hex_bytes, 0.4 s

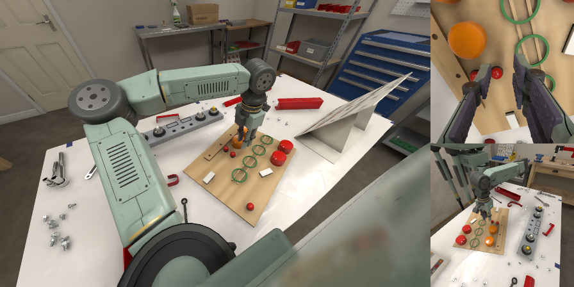R 110 405 384, -1 100 1, 53 1 -85, 28. Base. Head -29 48. Camera 506, 0 74 67, 100 0 0

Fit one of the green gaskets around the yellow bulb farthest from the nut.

841A378B2800800800C4E800800800800800
